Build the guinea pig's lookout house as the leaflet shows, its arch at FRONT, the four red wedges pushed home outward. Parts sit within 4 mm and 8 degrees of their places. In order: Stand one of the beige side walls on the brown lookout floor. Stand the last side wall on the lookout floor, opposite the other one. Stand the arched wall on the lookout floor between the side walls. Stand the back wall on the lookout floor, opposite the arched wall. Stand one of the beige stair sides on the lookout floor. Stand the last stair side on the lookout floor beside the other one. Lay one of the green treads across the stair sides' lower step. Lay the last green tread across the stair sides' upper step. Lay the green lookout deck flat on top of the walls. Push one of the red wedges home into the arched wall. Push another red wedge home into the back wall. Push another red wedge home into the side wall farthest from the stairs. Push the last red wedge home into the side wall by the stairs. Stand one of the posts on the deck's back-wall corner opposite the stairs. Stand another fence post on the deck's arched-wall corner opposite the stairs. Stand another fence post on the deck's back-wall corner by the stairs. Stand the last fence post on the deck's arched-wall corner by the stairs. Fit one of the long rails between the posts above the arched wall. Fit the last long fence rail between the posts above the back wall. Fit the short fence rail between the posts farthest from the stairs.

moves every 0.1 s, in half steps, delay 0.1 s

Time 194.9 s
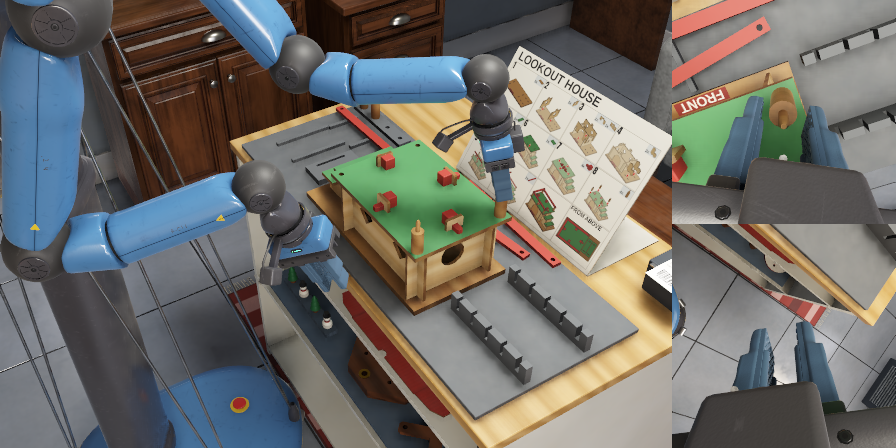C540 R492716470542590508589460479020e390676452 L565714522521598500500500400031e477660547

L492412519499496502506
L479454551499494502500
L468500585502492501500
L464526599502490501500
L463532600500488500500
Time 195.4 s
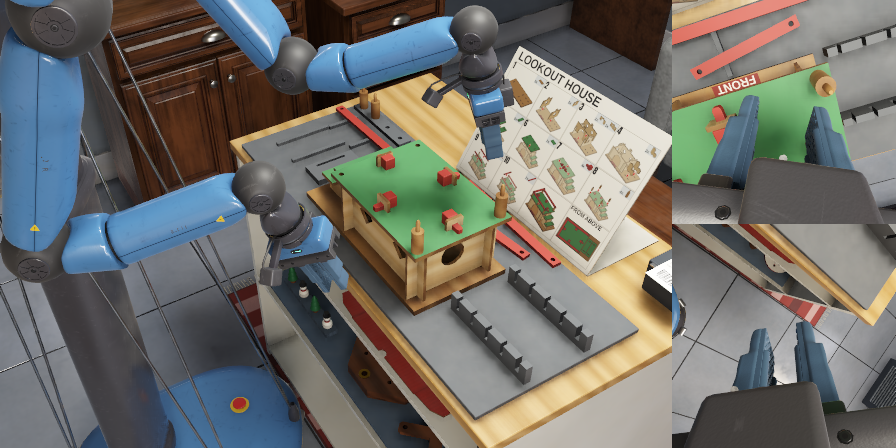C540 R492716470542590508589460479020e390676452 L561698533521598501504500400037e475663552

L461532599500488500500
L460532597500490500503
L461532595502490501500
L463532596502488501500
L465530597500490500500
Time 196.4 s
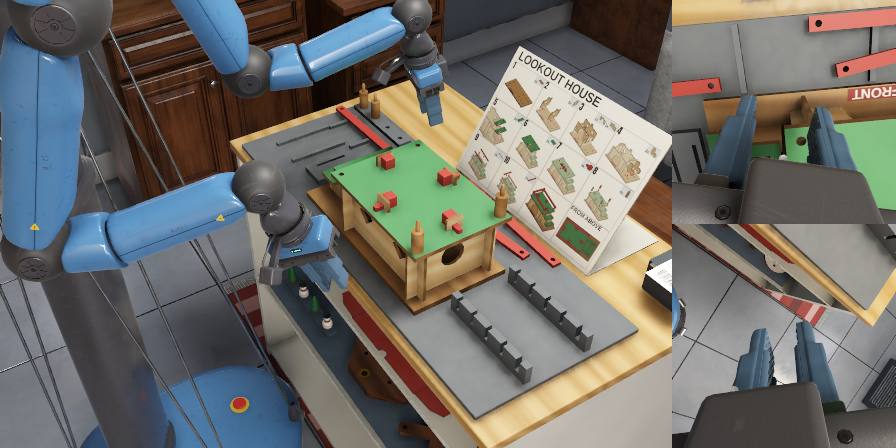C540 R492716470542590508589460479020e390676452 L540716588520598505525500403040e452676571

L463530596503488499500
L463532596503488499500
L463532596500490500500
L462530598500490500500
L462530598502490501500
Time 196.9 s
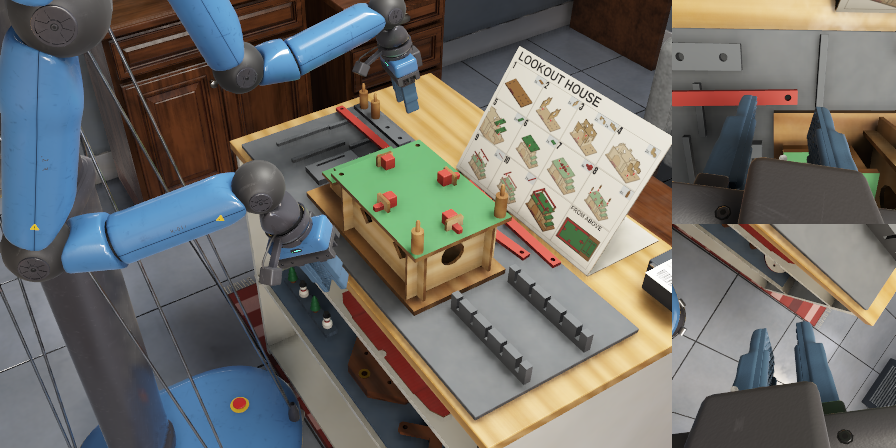C540 R492716470542590508589460479020e390676452 L530725615520598506535499406040e447677577

L463530596502488501500
L463530596502488501500
L462530598501490498500
L463528596501488498500
L466526588502486501500
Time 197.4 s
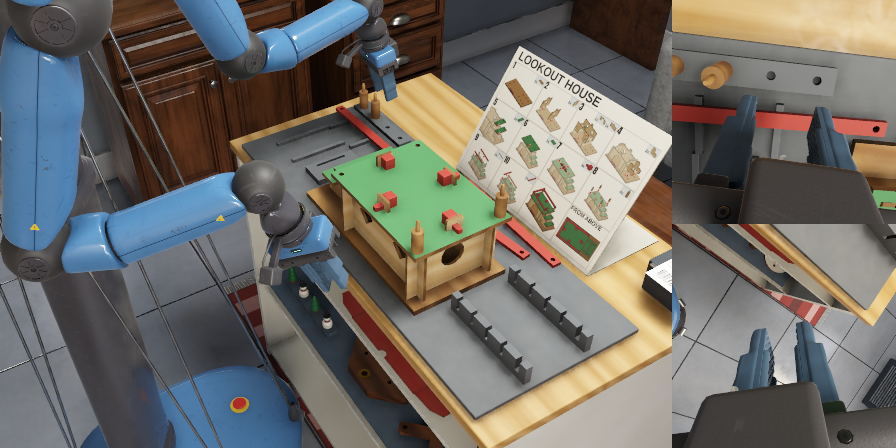C540 R492716470542590508589460479020e390676452 L518735645519598509545499411040e447675586

L475520568
L483512542
L492504519
hold
hold
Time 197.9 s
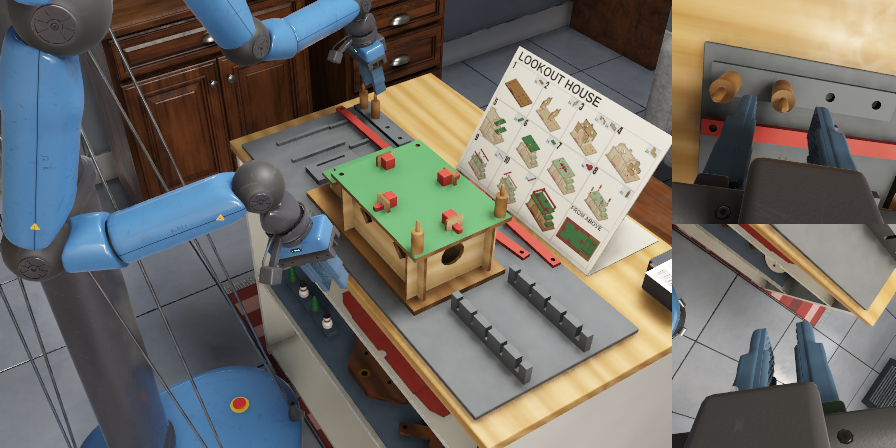C540 R492716470542590508589460479020e390676452 L513739659518598510550500413040e449672594

hold
L501518498
L501536498
L500552500
L500562500
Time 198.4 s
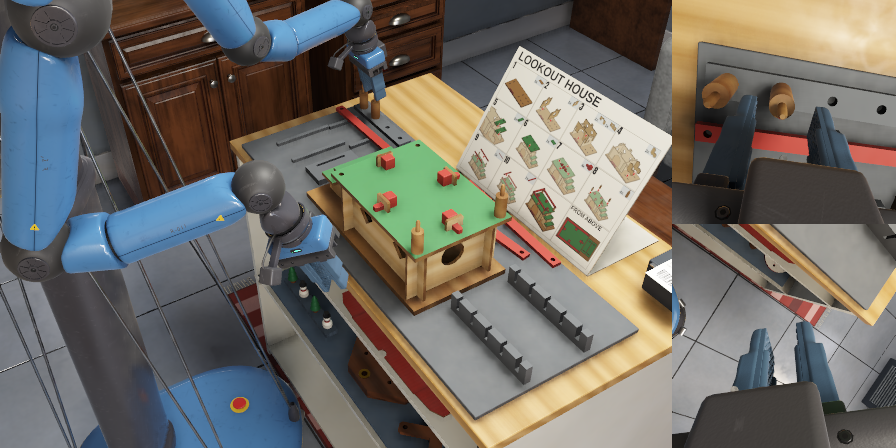C540 R492716470542590508589460479020e390676452 L513744658518598510550500413040e449672594

L500552500
L500532500
L500516500
hold
hold
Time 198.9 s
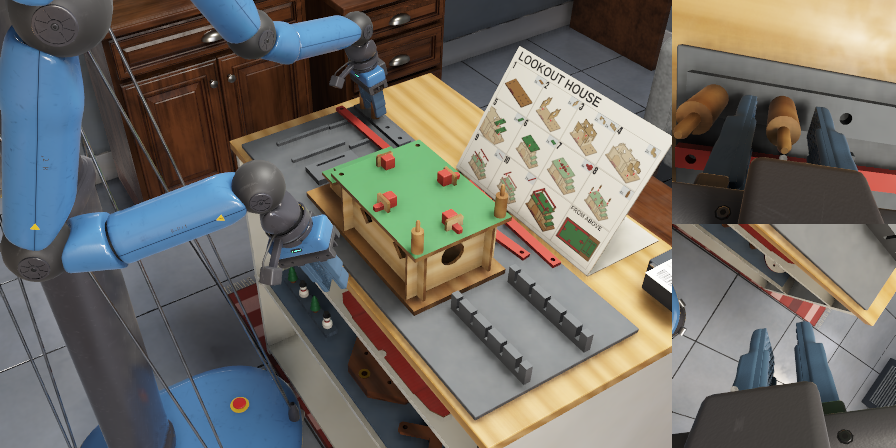C540 R492716470542590508589460479020e390676452 L513755658518598510550500413040e452670597

L498498499500500500460
hold
hold
hold
hold
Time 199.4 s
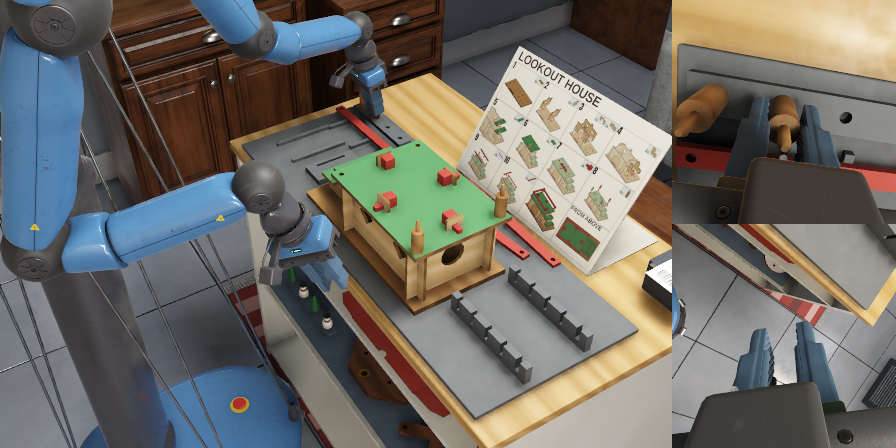C540 R492716470542590508589460479020e390676452 L513754658518598510550500413021e451670597

hold
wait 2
L500484500
L501466498
L497450483500502500500
L492442463500506500500
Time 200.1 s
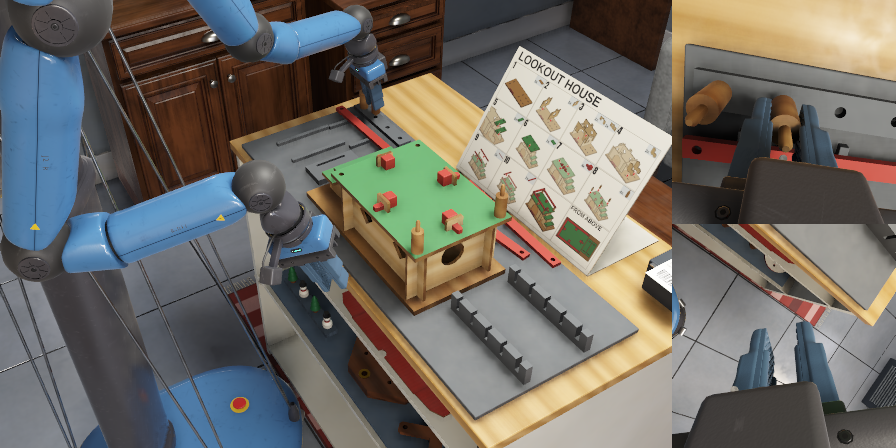C540 R492716470542590508589460479020e390676452 L513749658518598510549500413020e450671596

L488450433500510500500
L483464408500512500500
L480470399500514500500
L480470399497516501500
L480472399497516501500
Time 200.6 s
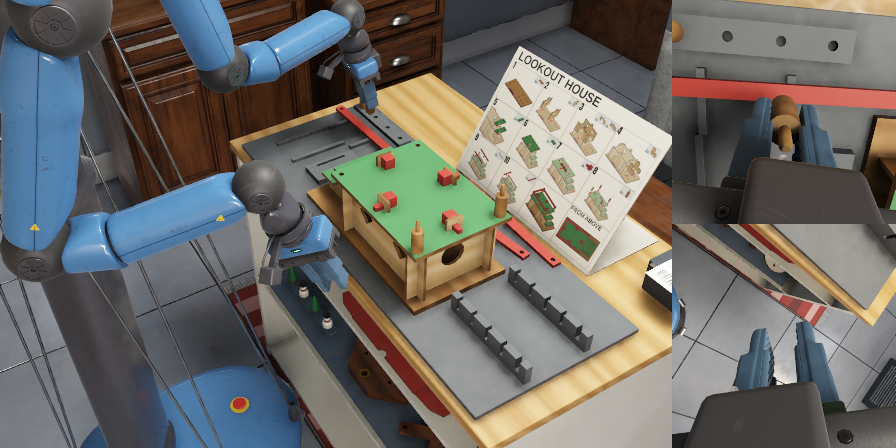C540 R492716470542590508589460479020e390676452 L509737636519598509540501408020e439678580

L481474400500514500500
L481472400500514500500
L480472399497516501500
L480472399497516501500
L481472400497516501500
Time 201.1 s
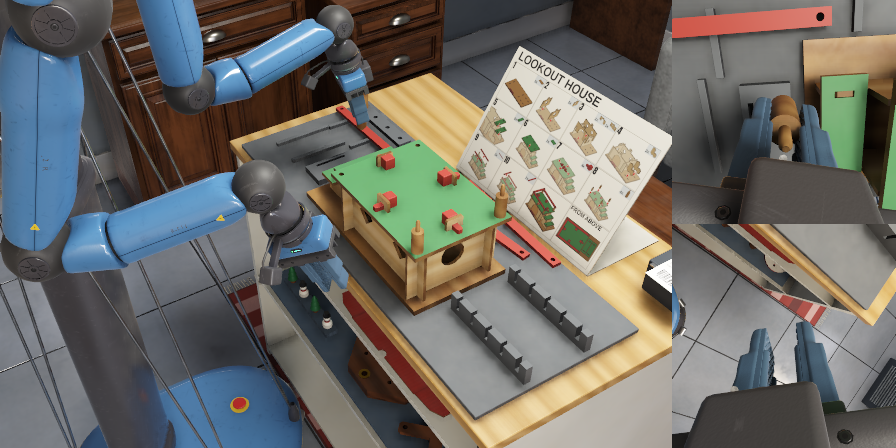C540 R492716470542590508589460479020e390676452 L504730611520598506528500404020e424681566

L480472399500516500500
L480472399500514500500
L480470399497514501500
L481470400497516501500
L481472400497516501500
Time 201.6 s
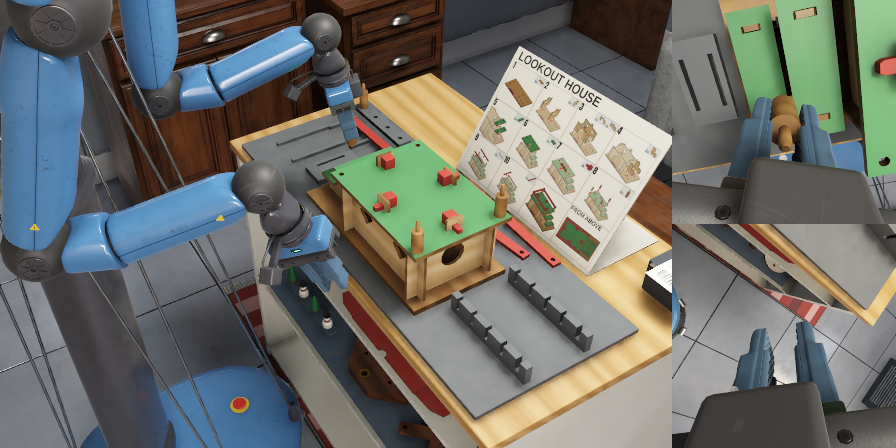C540 R492716470542590508589460479020e390676452 L498720580521598503513500401020e411680562

L480474402497516501500
L482480410498514499500
L486490425500510500500
L492506456499506502500
L499520484
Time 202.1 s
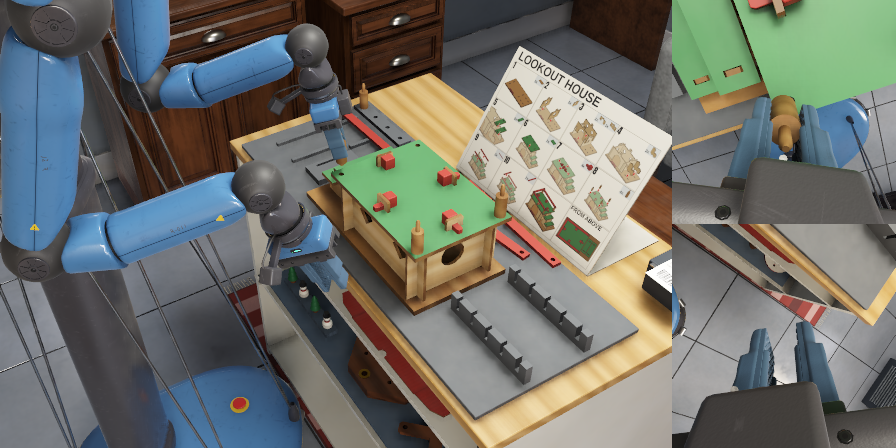C540 R492716470542590508589460479020e390676452 L493715557521598501501501400020e405680567

L501518498
L500506500
hold
hold
L500508500
L499516502
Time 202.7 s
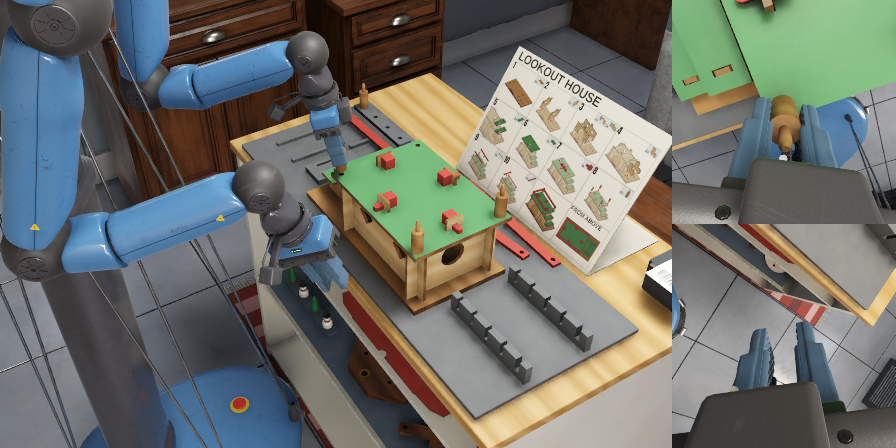C540 R492716470542590508589460479020e390676452 L493718557521598500500500400020e404679567

L499516502
L500512500
L500508500
hold
hold
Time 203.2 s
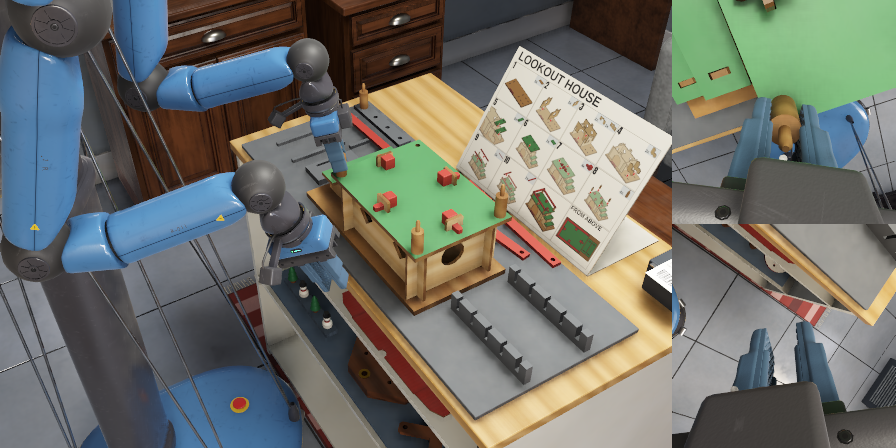C540 R492716470542590508589460479020e390676452 L493722557520598500500500400020e403679567

L500502500500500500511
hold
hold
hold
hold
hold
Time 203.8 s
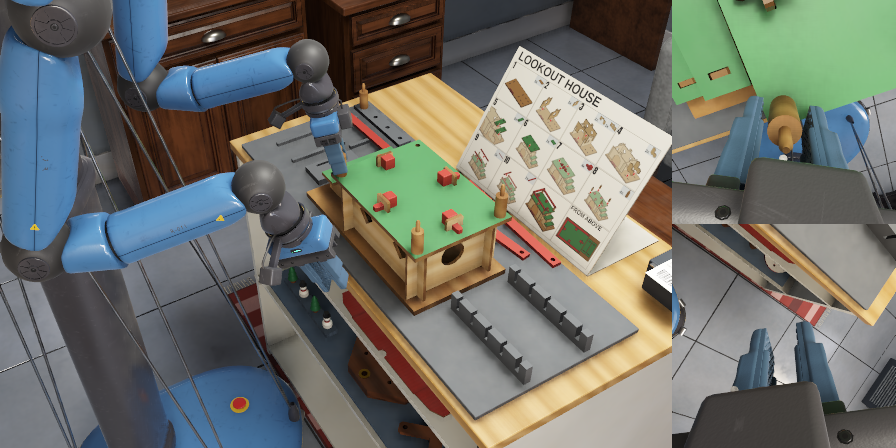C540 R492716470542590508589460479020e390676452 L493722557520598500500500400031e403679567

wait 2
L500482500
L500462500
L500442500
L500424500500500500503
L501410503
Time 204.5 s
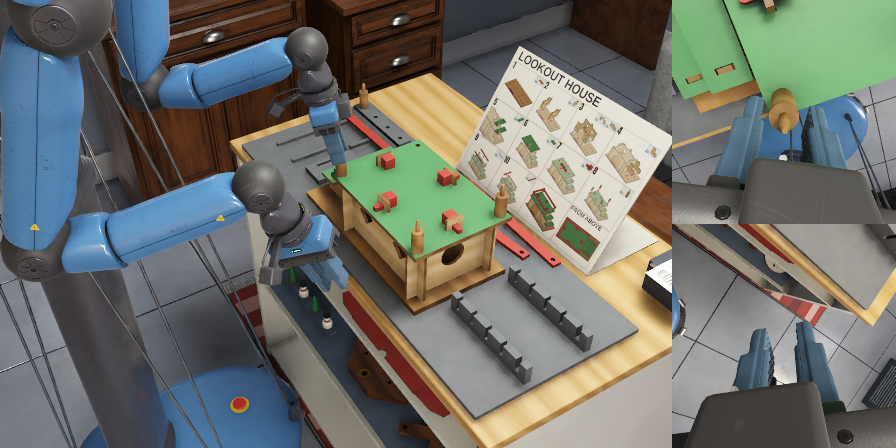C540 R492716470542590508589460479020e390676452 L493714557521598500500500400031e405680567

L503410514499498497506
L512442550501488491500
L519480586503478485509
L517506602501474484500
L518518605503474485500
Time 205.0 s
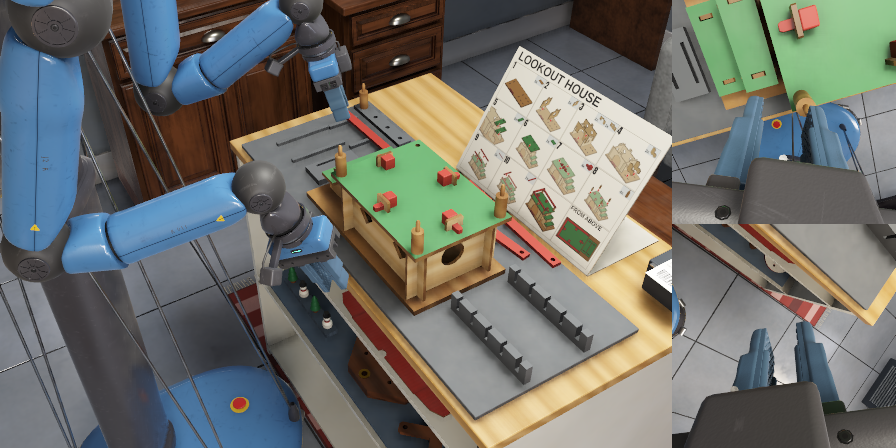C540 R492716470542590508589460479020e390676452 L496696567527596502509500400031e411680565

L517528606502472489500
L513534604502472494500
L511540600501472498500
L510542599499474502500
L509544601498474503500
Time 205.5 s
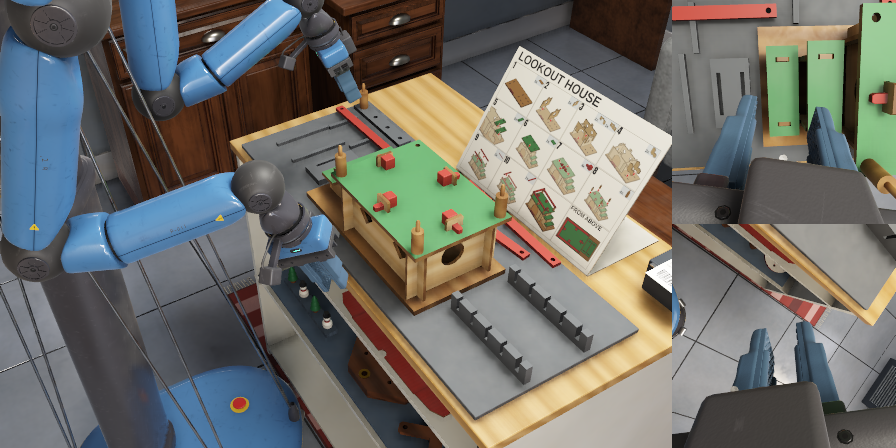C540 R492716470542590508589460479020e390676452 L499703593534594510531499405040e412681561

L509546601498472506500
L507546599498472506500
L508544598499474504500
L508544598499474504500
L508546598497472505500
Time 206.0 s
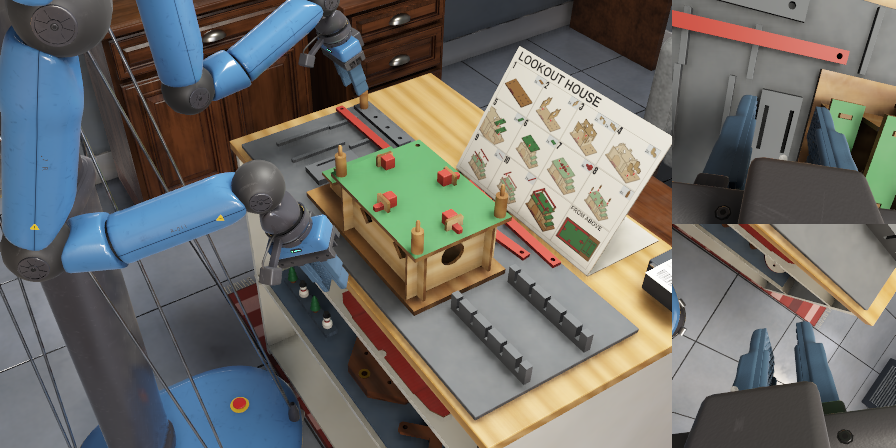C540 R492716470542590508589460479020e390676452 L502717622526595515556498417040e425681567

L508546598497472505500
L508544598499474504500
L507544599499474504500
L506544597497474505500
L506542594497474505500
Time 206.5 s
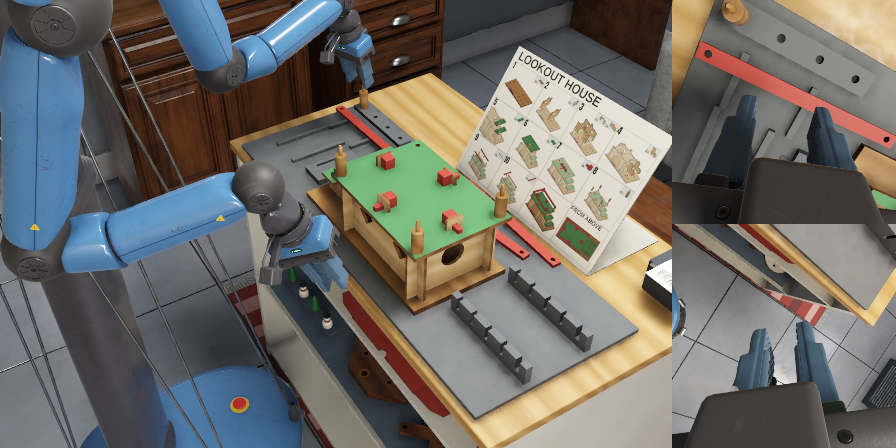C540 R492716470542590508589460479020e390676452 L505729649518597517575498434040e439678582

L505540588499476504500
L505530567501482503500
L502518543499488502500
L499508519
L499502504
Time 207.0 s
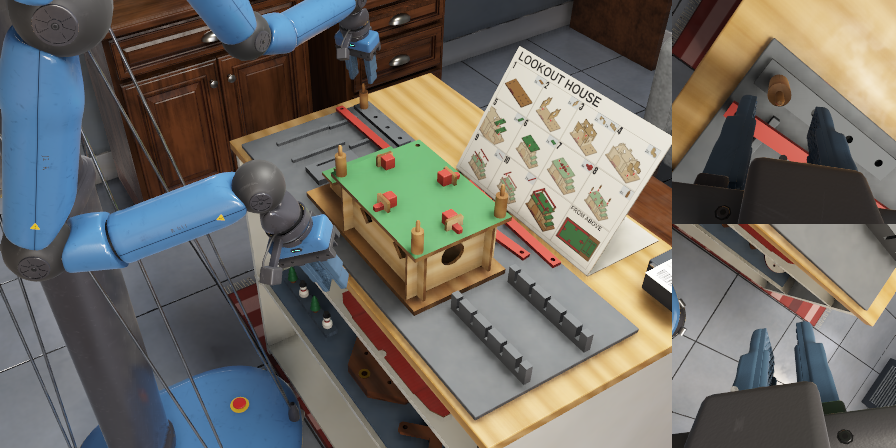C540 R492716470542590508589460479020e390676452 L506738670511598517586500449040e449670598

L500500500503498499500
hold
L500500500500500500500
L500502500
L500518500
